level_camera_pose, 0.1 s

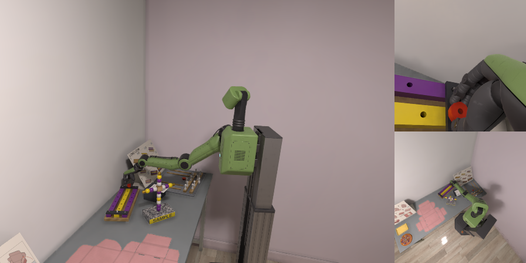R -432 828 1518, -4 100 -6, -93 -2 37, 19, tips 9 26 124, 25 57 126, 7 63 124, -10 43 55. Base. Camera 895, 2 26 96, 100 -6 0
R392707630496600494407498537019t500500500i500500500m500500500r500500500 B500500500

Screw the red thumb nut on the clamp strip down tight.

R392707630496600493408499538004t510514497i498494498m499493498
